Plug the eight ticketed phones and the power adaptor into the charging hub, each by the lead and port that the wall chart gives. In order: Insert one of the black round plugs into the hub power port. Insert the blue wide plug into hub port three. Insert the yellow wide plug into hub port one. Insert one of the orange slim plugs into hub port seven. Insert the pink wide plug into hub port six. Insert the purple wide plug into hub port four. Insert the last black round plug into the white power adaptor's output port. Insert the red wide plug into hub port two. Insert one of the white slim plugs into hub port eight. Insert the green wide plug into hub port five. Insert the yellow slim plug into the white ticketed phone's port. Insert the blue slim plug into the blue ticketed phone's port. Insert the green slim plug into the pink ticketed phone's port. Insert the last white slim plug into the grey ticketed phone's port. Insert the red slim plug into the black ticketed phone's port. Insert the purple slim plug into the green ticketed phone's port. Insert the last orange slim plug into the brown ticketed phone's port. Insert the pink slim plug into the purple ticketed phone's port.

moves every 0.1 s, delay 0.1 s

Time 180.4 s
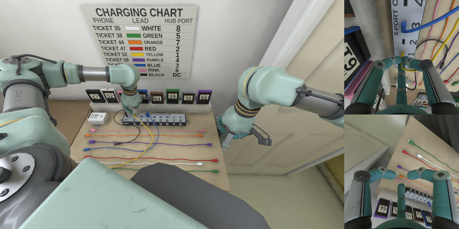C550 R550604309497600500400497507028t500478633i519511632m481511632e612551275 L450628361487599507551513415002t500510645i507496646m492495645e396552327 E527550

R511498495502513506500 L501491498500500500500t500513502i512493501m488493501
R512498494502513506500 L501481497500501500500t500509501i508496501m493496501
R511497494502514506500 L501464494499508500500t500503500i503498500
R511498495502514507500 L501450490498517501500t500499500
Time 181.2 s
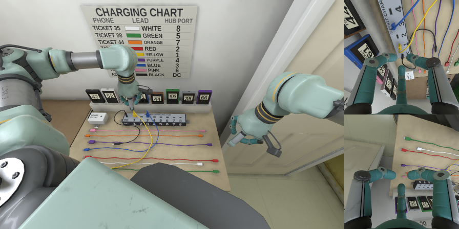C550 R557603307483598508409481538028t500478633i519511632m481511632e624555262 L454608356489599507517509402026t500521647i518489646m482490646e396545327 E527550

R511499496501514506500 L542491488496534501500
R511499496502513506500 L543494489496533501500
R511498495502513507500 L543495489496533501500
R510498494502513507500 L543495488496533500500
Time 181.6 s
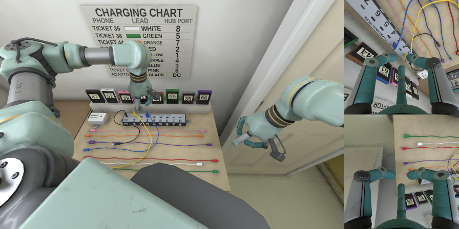C550 R560603306478597513418474551028t500478633i519511632m481511632e628558255 L469606353490599506476504403026t500521647i518489646m482490646e406544334 E527550

R511497494502514507500 L543495488496534500500
R511498494502513506500 L544495488496534500500
R511498495502513506500 L543495489496534500500
R510498496502513506500 L544495489496533500500
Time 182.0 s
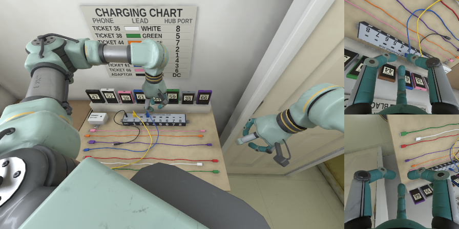C550 R564602305473594520430467563028t500478633i519511632m481511632e632560248 L484605349492600505439499421026t500521647i518489646m482490646e419544340 E527550

R510499496501514506500 L543494489497533500500
R510499495501514507500 L543495489497533500500
R510498495502513507500 L543495488497533500500
R510498495502513506500 L543496489497534500500
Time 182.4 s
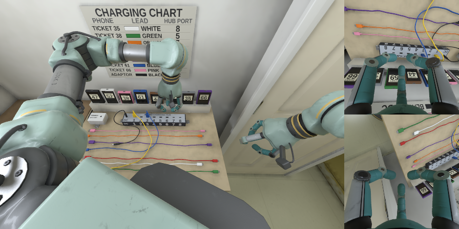C550 R568602304469591526445461573028t500478633i519511632m481511632e634562240 L499604346493600504413496451026t500521647i518489646m482490646e433544345 E527550

R510498495502513506500 L544497488497534499500
R510498495502514506500 L544498489498534499500
R510498495502514506500 L544499488498533499500
R509498495502513506500 L544499488498533499500
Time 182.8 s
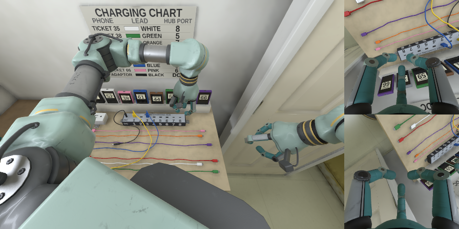C550 R571602303468588533460455580028t500478633i519511632m481511632e637563233 L515603342495600503401495491026t500521647i518489646m482490646e448547347 E527550

R509498496502513507500 L544499488498533499500
R509498496502513507500 L544499489499534499500e546518497
R509498496502514506500e503507481 L544498489499534498500e545519496
R509498496502513506500 L544498489499534498500e545520493
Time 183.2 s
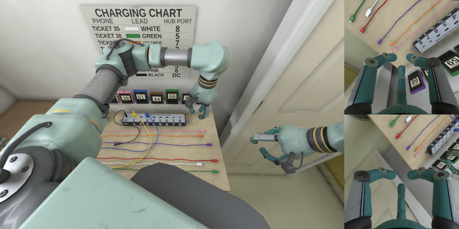C550 R575602302466585541477451584028t500478633i519511632m481511632e638565225 L531604339497600502405496531026t500521647i518489646m482490646e463552347 E527550

R509500495502513506500 L543500489498533499500
R508498496502513506500 L543499489498533499500
R509497496502514506500 L543498489499534499500
R508498496501513506500 L542500489499533498500
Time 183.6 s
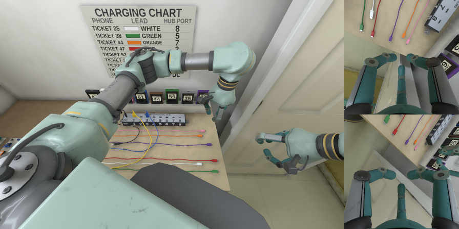C550 R578601301467582548495448585028t500478633i519511632m481511632e639566218 L546603335498600500425499567026t500521647i518489646m482490646e478556343 E527550

R507498496501511505500 L535499491499528498500
R504498497501508504500 L527499493499521499500
R501498498501505502500 L514498496500513499500
R499498500 L506498498
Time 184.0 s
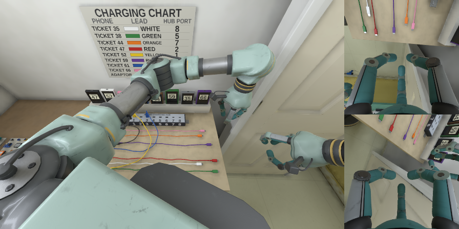C550 R580601301469579552507447584028t500478633i519511632m481511632e639566214 L557603333499600499447500585026t500521647i518489646m482490646e489559339 E527550

hold
R498499500500500500500 L498499499
hold
hold
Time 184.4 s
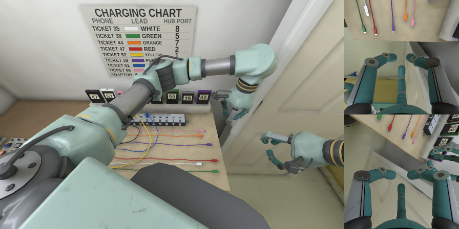C550 R581601301469579553508447584028t500478633i519511632m481511632e639566214 L558603333500600500449500586026t500521647i518489646m482490646e489559339 E527550

Lt500509503i508496503m493496503
Lt500525505i525486506m475486506
Lt500544504i539478504m461477504
Lt500551497i542476498m455474497
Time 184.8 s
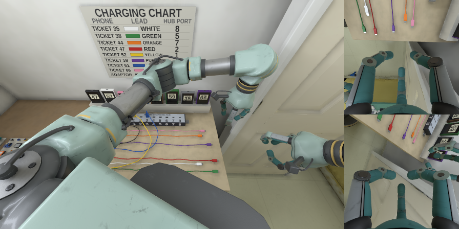C550 R581601301469579553508447584028t500478633i519511632m481511632e639566214 L558603333500600500449500586073t500545652i539478652m461478652e489559339 E527550

Li532481494m468481494
Lt500519495
Lt500507498
Li503498499
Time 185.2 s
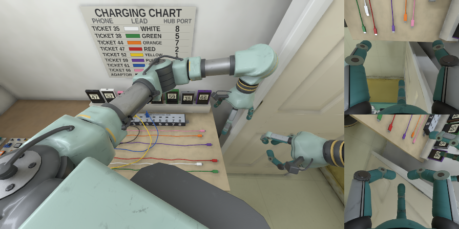C550 R581601301469579553508447584028t500478633i519511632m481511632e639566214 L558603333500600500449500586142t500581647i570460647m430460647e489559339 E527550

hold
Rt500497503i503502503m497502503
Rt500483512i515508512m486509512 Lm499500500
Rt500465516i534519517m467520517
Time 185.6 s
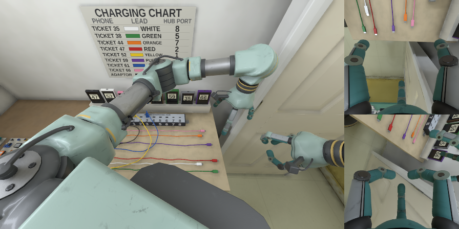C550 R581601301469579553508447584037t500473637i523513637m477513636e639566214 L558603333500600500449500586142t500583647i571459646m429459646e489559339 E527550

Rt500452511i541524512m459524512
Rt500459503i535520503m465520503
Rt500474498i523513497m477513497
Rt500488497
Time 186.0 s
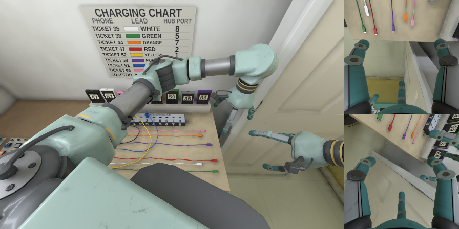C550 R581601301469579553508447584136t500423648i566538648m435538648e639566214 L558603333500600500449500586142t500583647i571459646m429459646e489559339 E527550

Rt500495499
hold
B500500501
B500502506
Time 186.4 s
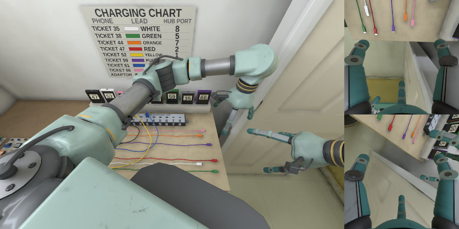C550 R581601301469579553508447584142t500418647i571540647m430541646e639566214 L558603333500600500449500586142t500583647i571459646m429459646e489559339 E527550

B500505515
B500508525
B499511535
B499514544
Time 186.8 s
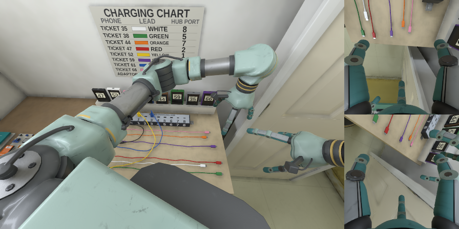C550 R580601301469579553508447584142t500418647i571540647m430541646e638566214 L557603333500600500449500586142t500583647i571459646m429459646e488559340 E527550

B498517552
B498519560
B498521567
B498522573
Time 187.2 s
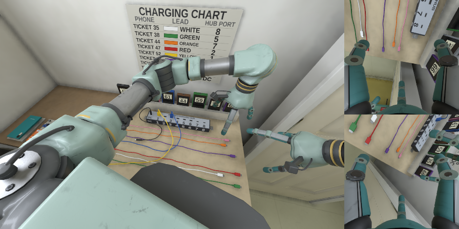C550 R580601301469579553508447584142t500418647i571540647m430541646e639566214 L557603333500600500449500586142t500583647i571459646m429459646e489559339 E527550

B497524577
B497525581
B497527584
B497527586
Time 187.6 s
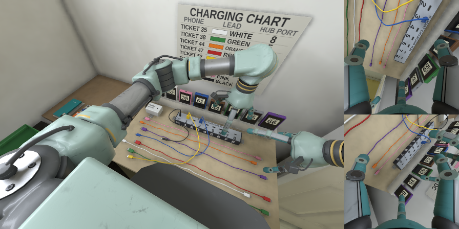C550 R580601301469579553508447584142t500418647i571540647m430541646e639566214 L557603333500600500449500586142t500583647i571459646m429459646e488559339 E527550

B497527586
B497526585
B497526583
B497525580
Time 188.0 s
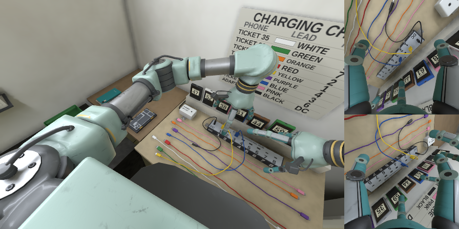C550 R581601300469579553508447584142t500418647i571540647m430541646e639566213 L558603333500600499449500586142t500583647i571459646m429459646e489559339 E527550

B497524575
B497522570
B498520563
B498517556
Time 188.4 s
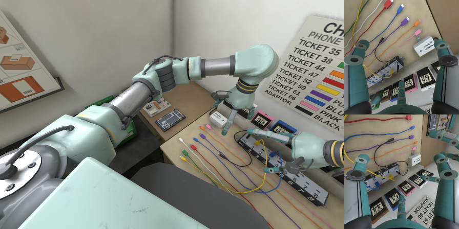C550 R581601300469579553508447584142t500418647i571540647m430541646e640566213 L558603333500600500449500586142t500583647i571459646m429459646e490559339 E527550

B499515548
B499512539
B500509529
B499506520
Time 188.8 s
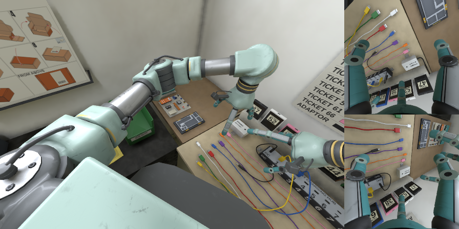C550 R581601300469579553508447584142t500418647i571540647m430541646e640566213 L558603333500600499449501586142t500583647i571459646m429459646e490559339 E527550

B500503510
hold
hold
hold
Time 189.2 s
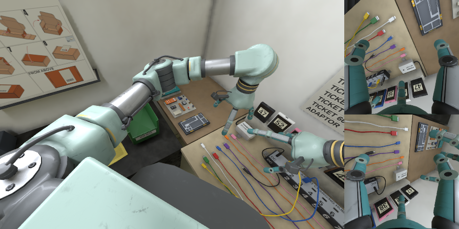C550 R581601301469579553508447584142t500418647i571540647m430541646e639566213 L558603333500600500449500586142t500583647i571459646m429459646e489559339 E527550

hold
hold
hold
hold
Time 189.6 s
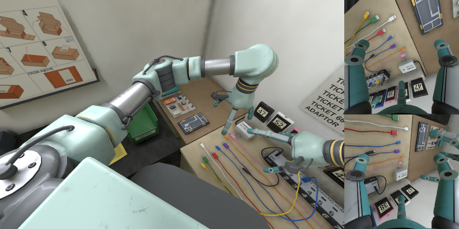C550 R581601301469579553508447584142t500418647i571540647m430541646e639566214 L558603333500600500449500586142t500583647i571459646m429459646e489559339 E527550

hold
hold
E497500
E480500
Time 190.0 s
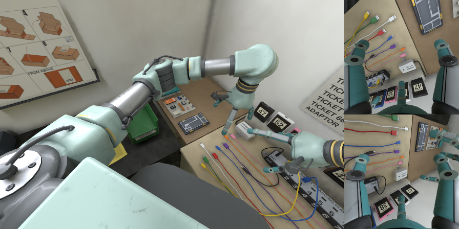C550 R580601301469579553508447584142t500418647i571540647m430541646e639566214 L558603333500600500449500586142t500583647i571459646m429459646e489559339 E527550

E450500
E415500
E384500
E363500
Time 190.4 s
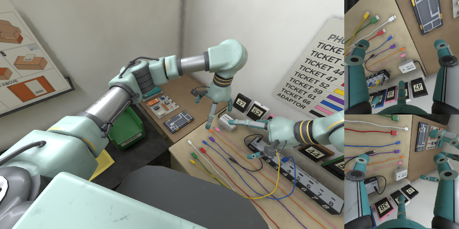C550 R557601320455579542485447583142t500418647i571540647m430541646e638566253 L527603345500600500427500568142t500583647i571459646m429459646e459559332 E511550

E355500
E360500
E380500
E411500
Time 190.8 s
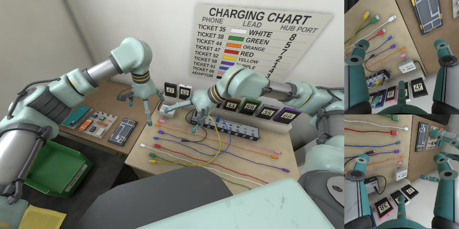C550 R497601337440579511441447561142t500418647i571540647m430541646e602566324 L458603340500600500401500517142t500583647i571459646m429459646e409559292 E477550

hold
hold
hold
hold
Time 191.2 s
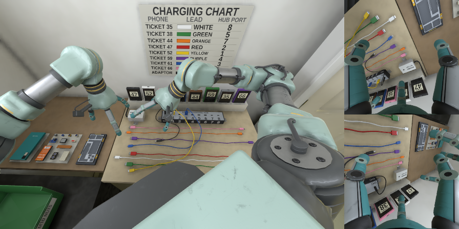C550 R478601335439579500431447550142t500418647i571540647m430541646e583566341 L439603331500600500400500499142t500583647i571459646m429459646e399559275 E467550

hold
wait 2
R504499502500501500500t500506500i495497500m506497500 L499511503t500494500i495503500m506503500
R508499506500502500500t500512500i490494500m511494500 L498524509t500487500i489506500m511506500
R508499506500503500500i490495500m510494500 L498541515500501500500i490506500m510506500
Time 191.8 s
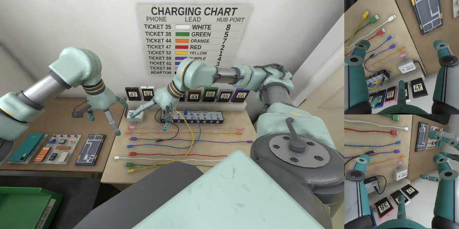C550 R479601336439579500432447550135t500424647i566538647m435537647e584566341 L439607332500600500400500499136t500576647i566462647m435462647e400562275 E467550

Rt500509500i491495500m510494500 L497548519t500491500i490506500m510506500
Rt500506500i490495500m510494500 L497547518t500494500i490506500m510506500
Rt500506500i490495500m510494500 L497537514t500495500i490506500m510506500
Rt500506500i491495500m510494500 L498521507t500495500i490506500m510506500e514520501
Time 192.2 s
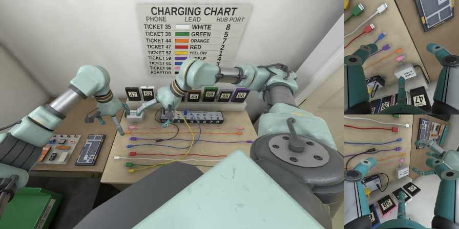C550 R480601337439579501433447551109t500434647i554531647m448530647e585565340 L438623339500600499400500500109t500566647i553469647m447470647e407574276 E467550

Rt500507500i491494500m510494500 Lt500493500i490506500m510506500
Rt500507500i491494500m510494500 Lt500492500i490506500m510506500
R500498498t500508500i490494500m510494500 Lt500491500i490506499m510506499
Rt500508500i490494500m510494500 Lt500491499i490506494m510506494
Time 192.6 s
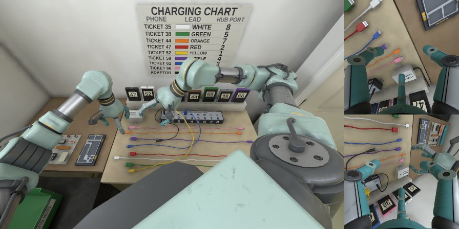C550 R480601337439579501433447551087t500443647i543525647m459523647e585565340 L437625340500600500400500500085t500557647i541476647m459476647e408577276 E467550

Rt500509500i490494500m510494500 Lt500491499i490506490m511506490
Rt500509500i489494500m511494500 Lt500492500i489507488m511506488
R499499498t500509500i489494500m511494500 Lt500489495i490506491m510505491
R498498497t500512500i489494500m511494500 L499498497t500488492i490506495m509505495
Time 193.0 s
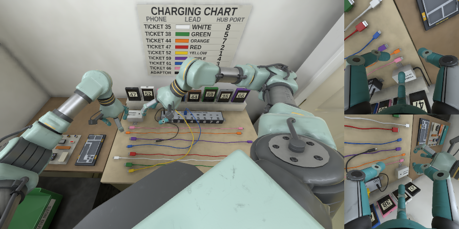C550 R480601337439579501433447551061t500454647i531518647m471517647e585565340 L437625340500600500400500500057t500545646i528484634m472484634e408577276 E467550

Rt500513500i489494500m506496500 Lt500488489i491505498m509505498
Rt500513499i495497499m505497499 Lt500487490i495503499
Rt500514499i495497499m504498499 Lt500490494i495502500
Rt500503499i496498499 Lt500492497i496502500m504503500
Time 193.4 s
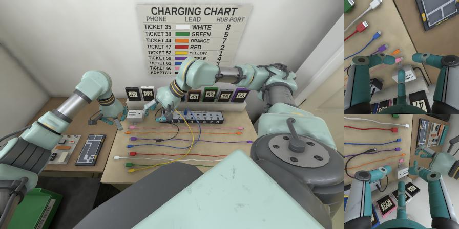C550 R480601336439579501433447551038t500470647i522513646m479512646e585565340 L437625340500600500400500500033t500529633i520489633m481489633e408577276 E467550

Rt500504499i492495498m507496498 Lt500495499i496502500
Rt500503500i500501500m499500500 Lt500495500
Rt500505499i498499499m502499499 Lt500494500
Rt500503500i503502501m498501501 Lt500497500i499501499m502501499
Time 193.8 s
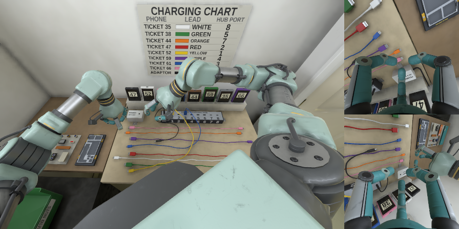C550 R480601336439579501433447551029t500475646i518511646m481511646e585565340 L437625340500600500400500500024t500522633i516491632m484491633e408577276 E467550

Rt500501500i498499500m502499500 L499500499t500497500i500501500m501500500
Rt500502501i502501501m499501501 L498508499501501500500t500499499i497502498m503502498
Rt500502499i497498499m502499499 L497517499t500496497i493504496m506503496
Rt500505499i494496498m506497498 L496528499t500499499i499500499m501501499
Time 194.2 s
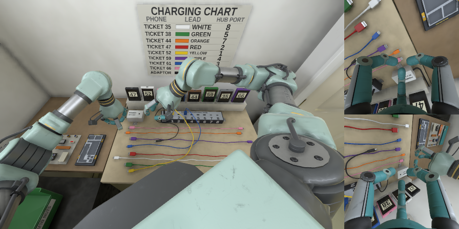C550 R480601336439579501433447551028t500477646i518511646m482511646e585565340 L437628340500600500400500500018t500519632i514493631m486492631e408579276 E467550

Rt500500501i501501501m499501501 L494533499t500499501i502498502m498498502
Rt500499501i503502501 L495533499
L495529499
L495524498
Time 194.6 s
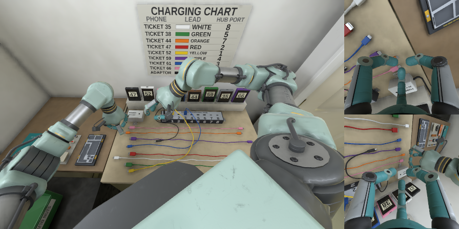C550 R480601336439579501433447551028t500477647i519511646m481511647e585565340 L435639340500600500400500501020t500518632i515491632m485491633e411586274 E467550

L495520498
Rm499500500 L497515498
L499510498
L503505498
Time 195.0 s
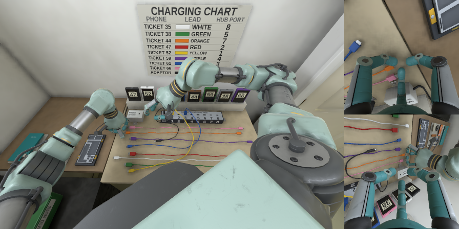C550 R480601336439579501433447551029t500477647i519511646m481511647e585565340 L434646340500600500400500501020t500518632i515491633m485491633e412589273 E467550

L506501498
L509499498
L511499498
L512499498
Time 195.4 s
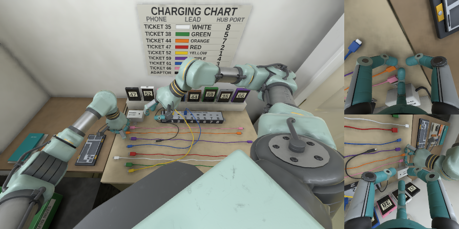C550 R480601336439579501433447551029t500477647i519512646m480511647e585565340 L436647340500600500400500500020t500518632i515491633m485491633e413590273 E467550

L512499498i501500500m499500500
L507499498
hold
hold
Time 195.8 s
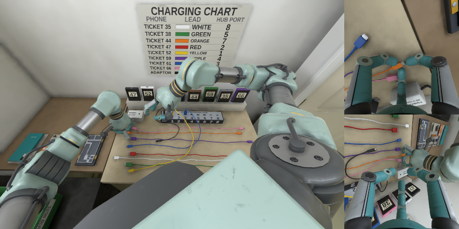C550 R480601336439579501433447551029t500477647i519512646m480511647e585565340 L439647340500600500400500501020t500518632i516491632m484491632e414590274 E467550

hold
hold
hold
hold
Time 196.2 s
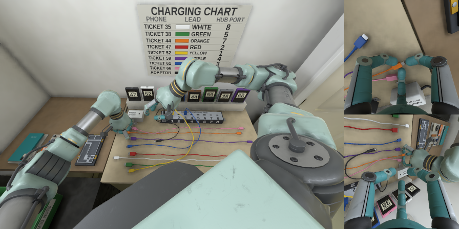C550 R480601336439579501433447551029t500477647i519512646m480511647e585565340 L439647340500600500400500501020t500518632i516491632m484491632e414590274 E467550

Lt500495500i496502500m504502500
L499499498
Lm504502500
Lt500496500i496502500m504502500
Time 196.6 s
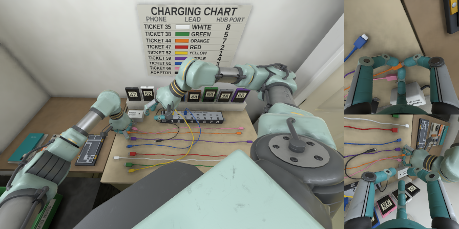C550 R480601336439579501433447551029t500477647i519512646m480511647e585565340 L439647340500600500400500501013t500514632i513493632m487493632e414590274 E467550

Lt500496500i501500500m500499500
Lt500496500
Lt500500499i497502498m503502498
Lt500499498i494503497m506504497
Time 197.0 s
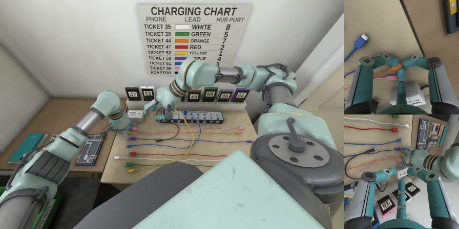C550 R480601336439579501433447551029t500477647i519512646m480511647e585565340 L439647340500600500400500501011t500510632i513493632m487492632e414590274 E467550

hold
hold
R495499499t500499500i502501500m499501500 L500495499m504501498
R491499499 L500491499i495501498
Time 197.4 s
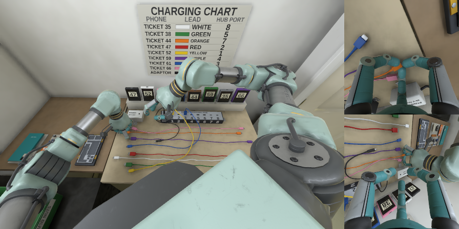C550 R480601336439579501433447551030t500477647i520512646m480511647e585565340 L439647340500600500400500500009t500511631i512494632m488494632e414590274 E467550

R484499499t500499500 L500483499500500498500
R481498498 L501478498500500495500
R479498498 L503473498500500488500
R478498498 L505472499500500481500m505500497
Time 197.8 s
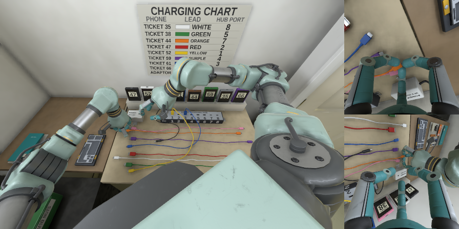C550 R474601336439579501433447551032t500476647i521513646m479512647e578567343 L440640340506600500400506501009t500511631i512494632m488494632e412587274 E467550

R478499499 L506474499500500476500
R478499499 L506477499500500474500i495501497
R479499499 L507479499499501473500
R479498499 L507479499499501474500
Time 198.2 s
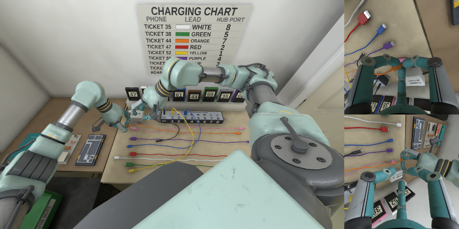C550 R466601337439579501432447551032t500476647i521513646m479512647e570568346 L443632341535594500406535501009t500511631i512494632m488494632e408587272 E467550

R479498499 L507479499500500474500i495500497
R479498499 L507479499500500474500
R478499498500499501500 L507479499500500474500t500500501
R479499498 L508480499500500474500
